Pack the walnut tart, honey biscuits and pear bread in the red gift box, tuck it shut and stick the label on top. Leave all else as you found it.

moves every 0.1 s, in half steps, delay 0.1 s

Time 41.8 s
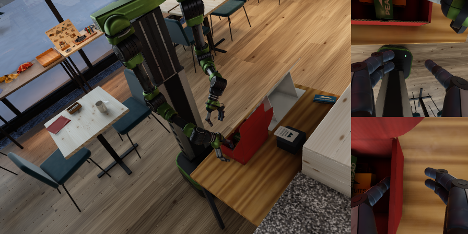C542 R485802470543582462434500425057t500462645i512535647m488536646e394729539 L475776516494597478423482439055t500537645i512465646m488465646e476728624

R465500471t500503500 L563458457482554427500
R471496474t500504500 L563454459484554426500
R479488484 L563450459488554426500
R489474494498500500500 L563448459492554425500
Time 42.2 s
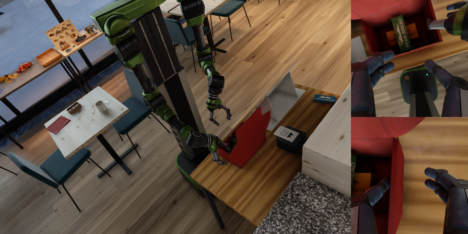C542 R479802464543582462434500425056t500462646i512535647m488536646e394729538 L487769508526589463406514467055t500537645i512465646m488465646e477729620

R494452501498498498500t500503500 L563446461496552426500
R495432503495494493500 L562442463499552424500
R485422493488484477500 L561440467503550425500
R476420479479472461500t500501500 L560436467507550424500
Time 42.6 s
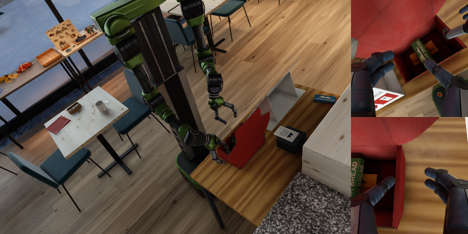C542 R478795464545581462435500424053t500465646i512535647m488536646e393729539 L498761502546574451413549493055t500537645i512465646m488465646e478729615

R467422463472460448500t500499500 L558436467511548423500
R463424452465454438500t500498500 L558436467515548423500
R459426447464450434500 L558438467521546423500
R461428448464452436500 L555444470525542427500
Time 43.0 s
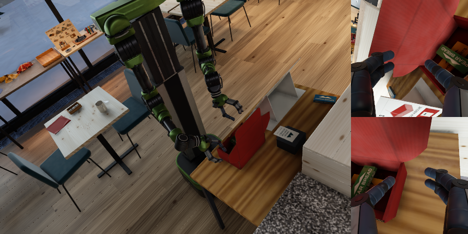C542 R474783459571560464453503412054t500464646i512535647m488536646e391729540 L507751496558555440441579516055t500537645i512465646m488465646e479729611

R471442460473466452500 L539458477519530447500
R482464478483480470500
R491482492 L509488498505506487500
L502494502501502494500
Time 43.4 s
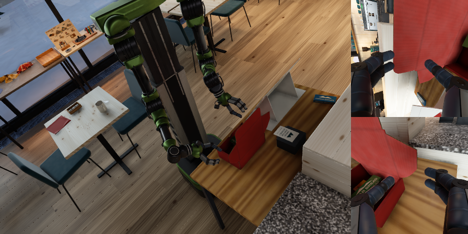C542 R470775452589535472470501405055t500464646i512535647m488536646e393728531 L513744492562545435468590531055t500537645i512465646m488465646e479729606

hold
hold
L522500484
L544500464
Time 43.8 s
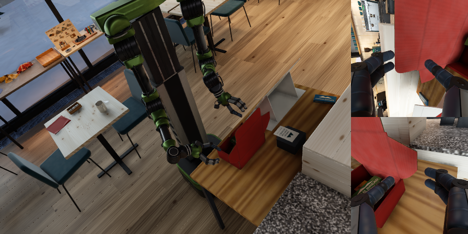C542 R470774453590534472471500404055t500464646i512535647m488536646e393728530 L513744492562544435470590532055t500537645i512465646m488465646e479729606

L561500449
L566502446498500500500
L549514459495500495500
L531528476490500490500
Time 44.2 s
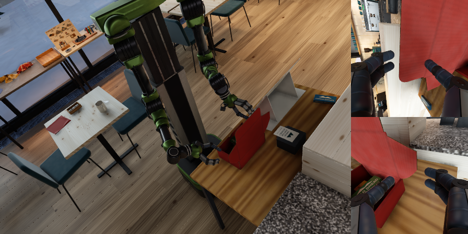C542 R470774452590534472471500404055t500464646i512535647m488536646e393728530 L522744485562543435470590531055t500537645i512465646m488465646e480729599

L511538496483500482500
L498544508476500477500
L489540516467500469500
L484534519462500464500
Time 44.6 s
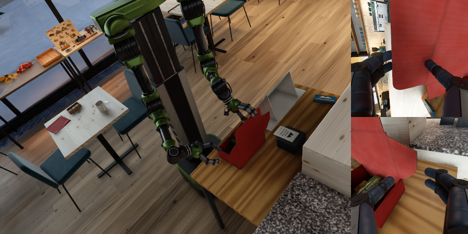C542 R470774452590534472471500404055t500464646i512535647m488536646e393728531 L524750483566532432478595523055t500537645i512465646m488465646e480729600

L482526521457500459500
L482524521455502459500
L482530521460502464500t500499500i500501500m500501500
L479540522467504469500t500496500i500505500m500505500
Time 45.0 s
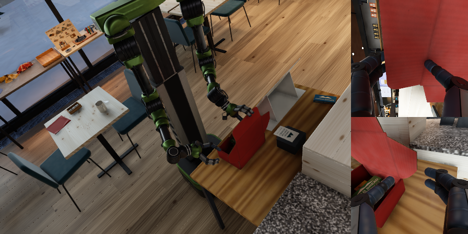C542 R470774453590534472471500404055t500464646i512535647m488536646e393728530 L522753485570502429499600502058t500536645i512461647m488460647e479729610

L477552522t500493499i500509499m500509499
L477562524488502489500t500490498i500514498m500514498
L482568521
L486572518t500508501i500505500m500505500
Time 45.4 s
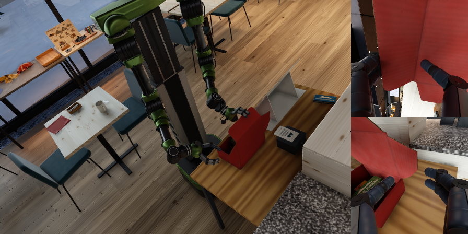C542 R470774453590534472471500404055t500464646i512535647m488536646e393728530 L519759489568487428509599490048t500527644i512462646m488462646e479729614

L489568514t500511502i500501501m500501501
L489564514
L494562511m500503501
L496558507i500505500m500505500
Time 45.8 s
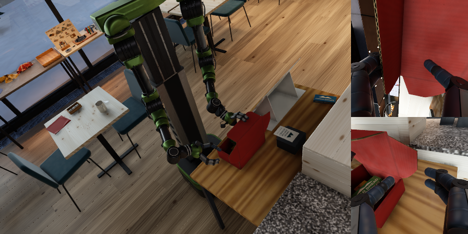C542 R470774452590534472471500404055t500464646i512535647m488536646e393728530 L517769490568486428510599489058t500536645i512461647m488461647e479729613

L502542502i500506500m500506500
L499520504i500507500m500507500
L491482513m500508499
L478448526i500508499m500508499
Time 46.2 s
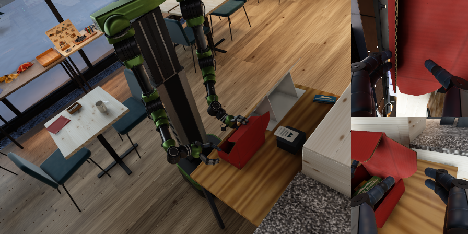C542 R470774452590534472471500404055t500464646i512535647m488536646e393728530 L516775491568485428510599489058t500537645i512462647m488462647e479729611

L465422544m500507499
L458416559502500502500
R499498504 L477440577507502518500
L503470588511502535500i500501500
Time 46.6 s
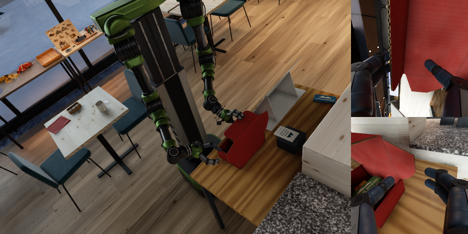C542 R470774452590534473471500404055t500464646i512535647m488536646e393728530 L511765497568487428509599490052t500537645i512468646m488468646e480729619

L533496592512504551500i500497500m500498500
L553510582510502563500
L571518553507502567500i500496500m500497500
R504498501 L584518519505502568500
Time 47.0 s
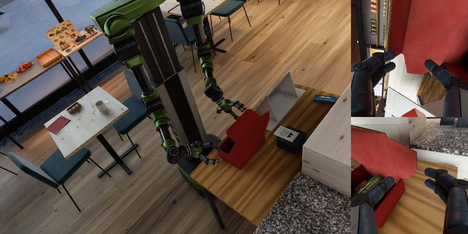C542 R470774453590534472471500404055t500464646i512535647m488536646e393728530 L516765510568510427482598497053t500537645i512466646m488467646e479726635

R528500501 L595504482499508567500
R551500502500502500500 L600488461492516562500
R550500504 L575478462487516544500
R534498505 L545482476
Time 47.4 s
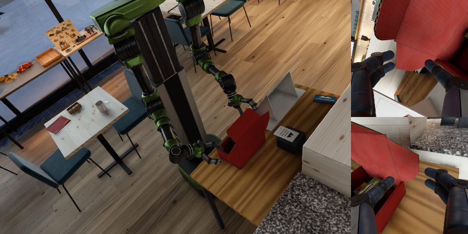C542 R473774452590534472470500404055t500464646i512535647m488536646e394728530 L529767509559531426453588499055t500537645i512465646m488465646e470727630

L518488491
R503496505498500500500 L504494501497502504500
L500496502
hold
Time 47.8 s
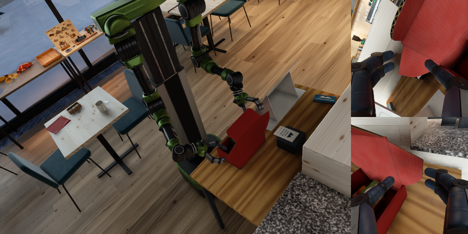C542 R477774453590534472470500405055t500464646i512535647m488536646e395728529 L534765506552534421443582498055t500537645i512464646m488465646e470728624

R500500502
hold
hold
hold
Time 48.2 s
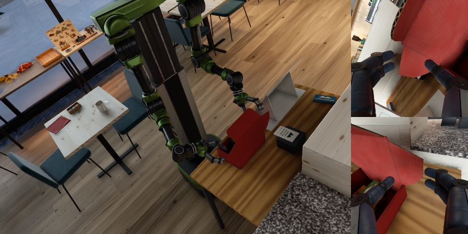C542 R477774453590534472470500405055t500464646i512535647m488536646e395728529 L534765506552534421443582498055t500537645i512464646m488465646e470728623

L499500504
hold
L500500502
hold
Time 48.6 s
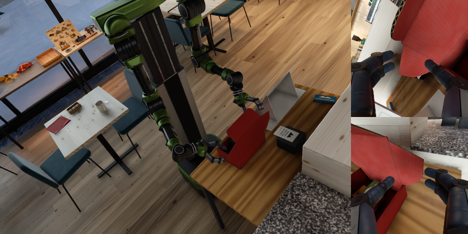C542 R477774453590534472470500405055t500464646i512535647m488536646e395728529 L534765506552534421443582498055t500537645i512464646m488465646e470728623

hold
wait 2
R520498483 L513498484
R537498467500502500500 L525500466
R553498459500504500500 L533508456
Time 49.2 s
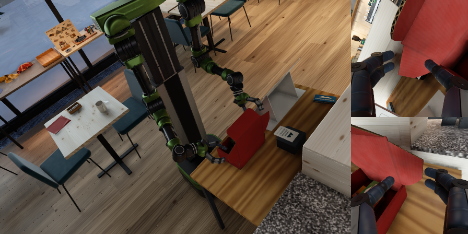C542 R478774452590534472470500405055t500464646i512535647m488536646e395728529 L535765505552534421443582498055t500537645i512464646m488465646e470728623

R553500468500506500500 L531518457
R547500489500506500500 L522530472
R537498509500508500500 L511536488500498502500
R526496522500512500500 L502534502493492507500
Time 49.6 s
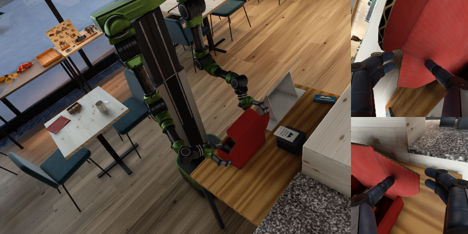C542 R486774447589534470468500405055t500464646i512535647m488536646e399726523 L540768499552534422443582498055t500537645i512464646m488465646e474729616

R517496528500518500500 L496526509483484513500
R507498526500526500500 L493516515469472520500
R499500524500532500500 L493504517458462528500
R496500522498536500500 L494496519450456535500
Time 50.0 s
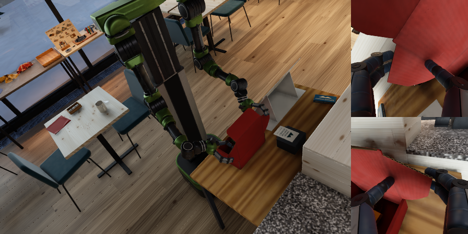C542 R489774450585535461458500409055t500464646i512535647m488536646e397728528 L540772499557530423438577485055t500537645i512464646m488464646e474729617

R492500521498538498500t500504500i500496500 L492492521450454539500t500496500i500504500
R492500521498538498500t500505500i500495500 L492496519448456545500t500495500i500505500
R491500523500538498500t500505500 L491502516451458550500
R491500523500536500500t500505500i500495500 L493508513452462556500t500495500i500505500m500501500
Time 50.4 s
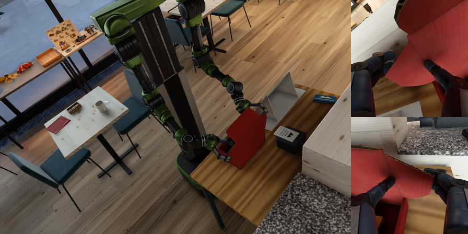C542 R488774453576534445442500419052t500466646i512532647m488537647e393729538 L539771502568524431432555452052t500534645i512468646m488463647e472728622

R493500525500532500500t500505500i500495500 L492514509454466558500t500495500i500505500m500501500
R495500527500530500500t500505500i500499500m500499500 L489516506456470557500t500495500m500501500
R497500534500526500500t500506500i500501500 L483516505459474553500t500495500i500505500m500501500
R499500545500518500500t500506500 L470512506470484541500t500495500i500504500m500501500
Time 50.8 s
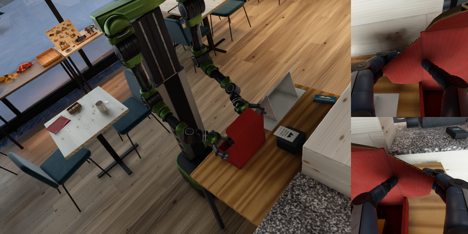C542 R487775456565534433428500430046t500471646i512530647m488538647e388729546 L538773503572530437431520431046t500530645i512472646m488461647e471728623

R505500556t500506500m500499500 L454510505480494531500t500495500i500500501
R511500567502500500500t500506500i500499500m500499500 L439508500490506518500t500495500
R518500573502490500500t500506500i500499500m500499500 L430504494496516509500t500495500i500501500
R526500576502478502500t500506500m500500499 L424502483499526504500t500495500
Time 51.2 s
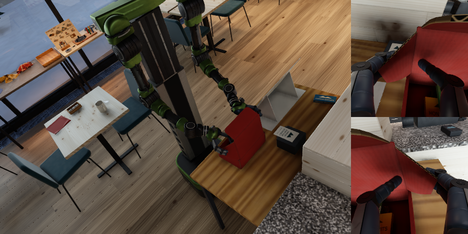C542 R488775464562535429425500434041t500478646i512534647m488540647e384729550 L531775504569535437432501427041t500524645i512470647m488461647e471728626

R530498573500470502500t500506500i500499500m500500499 L425500477500532502500t500495500
R527500558500472500500t500506500i500499500 L439498478498528500500t500495500i500502499
R517500538500480500500t500506500i500499500 L460496484498520500500t500495500i500503499
R499500504500492500500t500506500i500499500m500500501 L494496501500508500500t500495500i500502499
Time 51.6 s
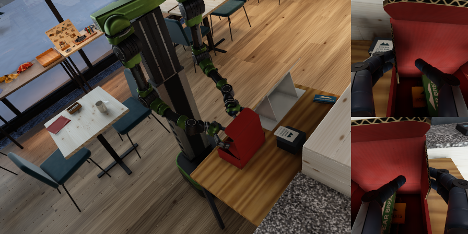C542 R492775473569536437432500426037t500485646i512538647m488540646e381729552 L522775501560536428423500436038t500518645i512466648m488461647e471727628

R482498476500504500500t500506500i500499500 L524496515500498500500t500495500i500502499
R468498453500512500500t500506499i500499499 L548496528500490500500t500495500i500502499
R462498444500514500500t500502499i500498499m500498500 L559496534500486500500t500495500i500501499
R466498446500514500500t500506496i500493498m500493499 L555496531500486500500t500495500
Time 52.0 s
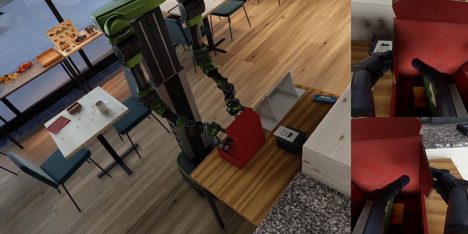C542 R490775470569536437433500426030t500492645i512539647m488541647e382729552 L524775502559536428422500437032t500512645i512465647m488461647e470727628

R472496456t500510494i500490498m500488498 L546498527t500495500
R481496470t500513493i500488498m500487498 L531498518500492500500t500499500i500501500
R487496481500504500500t500510496i500491499m500490499 L520498512t500495497i500506499m500506499
R492498488t500507498i500493499m500493499 L513498509t500498500i500503500m500503500
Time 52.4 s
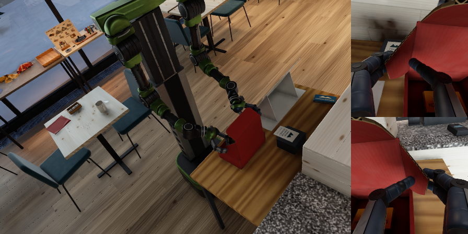C542 R486775464566536434429500429009t500503639i512528645m488529645e383729551 L531775506563536431426500433027t500507645i512466646m488462647e468727627

R494498491t500504500i500494500m500494500 L511498508i500505500m500505500
R493500493t500504499i500495499m500494499 L509500506i500504500m500505500
R493500493t500505499i500496500m500493499 L507500505i500504500
R493500493t500506498i500496499m500492498 L507500504i500504500m500505500
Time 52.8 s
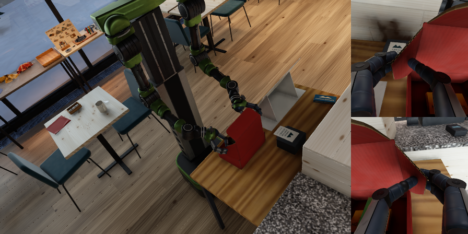C542 R485774462566536434429500430001t500506640i512522644m488527646e384729551 L533775507563536432427500432019t500505645i512471646m488467647e468727627

R494500491t500507498i500496500 L507498504i500504500m500505500
Rm500491497 L507498504i500504500m500505500
Ri500495499m500490498 Li500504500m500505500
R496502497 Li500504500m500505500
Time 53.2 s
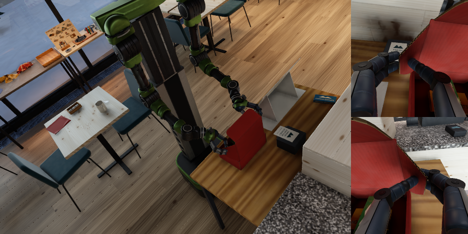C542 R484774461566535434429500430000t500507641i512522645m488527646e384729551 L534775508563536432427500432014t500505645i512475646m488473646e468727627

R498502500t500506496 L498498502i500504500m500505500
Li500504500m500505500
R500502502 L494500499i500504500m500505500
R499502504 L494500499i500504500m500505500
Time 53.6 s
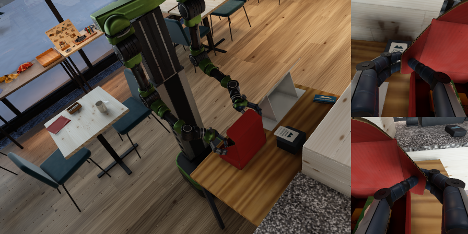C542 R484774461566535433429500430000t500507641i512522645m488527646e385729550 L534775508563536432427500432009t500505645i512480646m488478647e467727627

R500502508500504500500 L490500498i500504500m500499500
R503502515500508500500 L484500497500498498500i500504500m500499500
R506502524502514500500 L478498496500496498500i500504501
R507502528502518500500 L473498495500494500500i500504501
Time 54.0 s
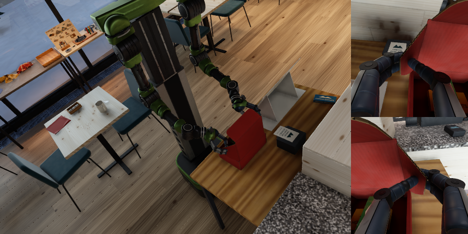C542 R485774462564535432428499431000t500507641i512522645m488526646e384729551 L533775507564536432427500432007t500505645i512484646m488478647e468727627

R508502532502518500500 L469498494500494500500t500499500i500501500m500501500
R512502531500514500500t500507496i500495499 L469500492t500493497i500504498m500506498
R514502531500510498500 L470502488500500500500t500488494i500508496m500510497
R519502530 L473504484500504500500t500487492i500511495m500511496
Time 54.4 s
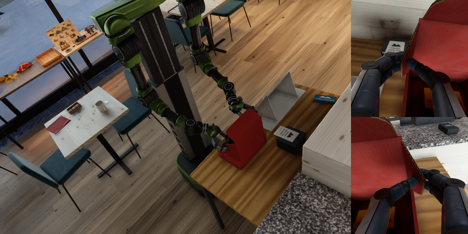C542 R486775466558536427422499438000t500508640i512521645m488525646e381729553 L529775506566536434429500430002t500502644i512485647m488481646e469727629

R517504530 L473506484500506500500t500490494
R508512530i500494499 L471512494500506500500i500512496m500508498
R498520530 L470520506500506500500m500507498
R486528530m500494499 L470528517
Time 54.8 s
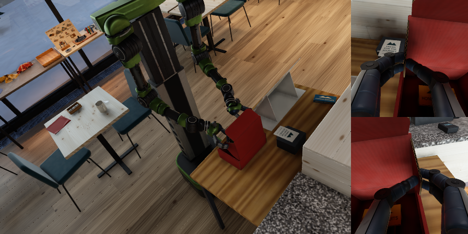C542 R488776470557536426421500439000t500508640i512523645m488524646e379728552 L524776504564536432427500431000t500500643i512485646m488485645e470727629

R478534528i500492498 L471534523t500490495i500513495m500505498
R474540528 L473540525
R474544528 L474544528
R475546524 L477546526
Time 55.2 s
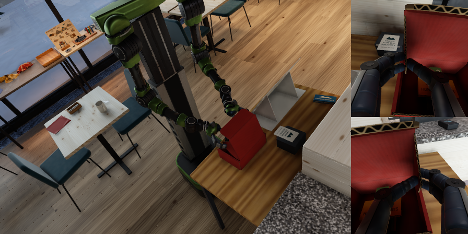C542 R485780475557535426421500439000t500508640i512523646m488524646e377728554 L520780508564536431427500432000t500501643i512485646m488486645e470726631

R475548522 L481548525
R476550518 L483550523
R478550516 L486550522
R484538511 L489538514500500500500
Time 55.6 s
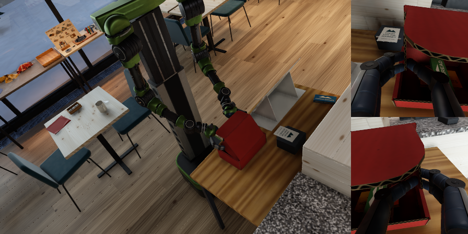C542 R482787478557535426421500439000t500508640i512523645m488524646e376728555 L518788511563536431426500432000t500501644i512485646m488486645e471726633

L494522509
hold
hold
hold
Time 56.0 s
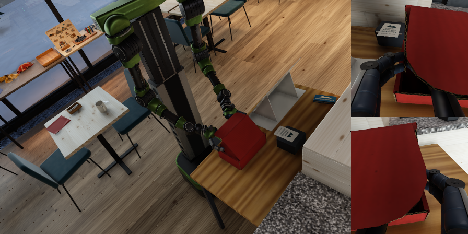C542 R481791478557535426421500439000t500508640i512522645m488524646e376728555 L517791513563535431427500432000t500501644i512485646m488486645e471726632

hold
Rt500506497i500494499m500495499
Rt500502499i500498500m500498500
Rt500499500i500501500m500501500
Rt500498500i500502500m500502500
R498500500t500497500i500503500m500504500
Rt500496500i500504500m500505500
Rt500476503i500512501m500512500
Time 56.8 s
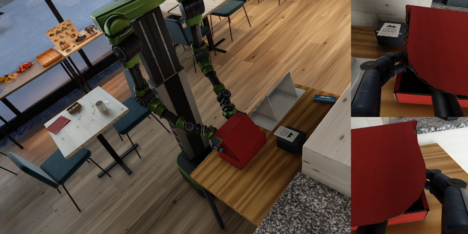C542 R480791479557536426421500439004t500505641i512525646m488527647e376728555 L517791513563535431427500432000t500501644i512485645m488485645e471726632

Rt500472504m500509500
Rt500474503i500507500m500505500
Rt500485502i500501500m500499500
Rt500492501i500496500m500496500
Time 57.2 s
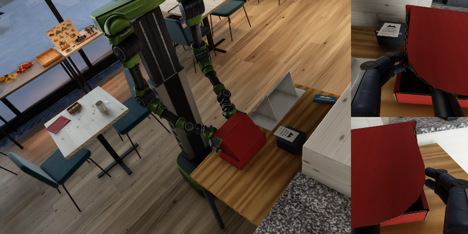C542 R480791478557536426421500439041t500478645i512535646m488535647e376728555 L517791513563535431427500432000t500501644i512485645m488485645e471726632

R498498500i500494500m500494500
Ri500493500m500493500
R493498503
R488500508
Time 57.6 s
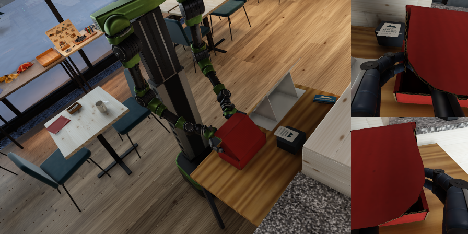C542 R480791478557536426421500439040t500472646i512529646m488529647e376728555 L517791513563535431427500432000t500501644i512485645m488485645e471726632

R470500527502498502500
R450498545504494503500t500505500i500496500m500496500
R436494557504492503500i500495500m500495500
R428484555504490503500t500505500m500495500
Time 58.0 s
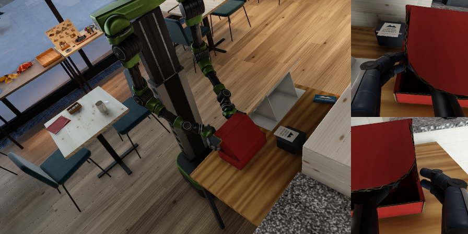C542 R476791482558537427422500438034t500474646i512526646m488526647e373727557 L517791513563535431427500432000t500501643i512485645m488485645e471726633

R428462526505486505500t500505500i500495500m500495500
R426440494510482510500t500505500i500495500m500495500
R427434467519482518500t500505500i500495500m500495500
R432436454532484525500t500505500i500495500m500495500
